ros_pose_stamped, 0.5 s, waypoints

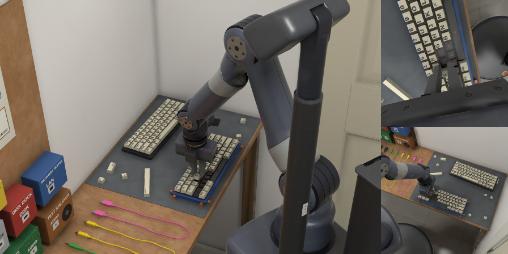R 436 68 53, 8 -11 -99, -83 -55 0, 14. Base. Camera -745 835 1252, 68 -43 -59, -54 -84 -2
pose: {position: {x: 0.4359, y: 0.0683, z: 0.0532}, orientation: {x: 0.879, y: -0.472, z: 0.060, w: 0.032}}
gripper: {position: 0.0144}
base: {forward: 0.0000, left: 0.0000, turn_left: 0.000}

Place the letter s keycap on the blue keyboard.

pose: {position: {x: 0.4364, y: 0.0688, z: 0.0417}, orientation: {x: 0.879, y: -0.471, z: 0.060, w: 0.032}}
gripper: {position: 0.0108}
base: {forward: 0.0001, left: 0.0000, turn_left: 0.000}
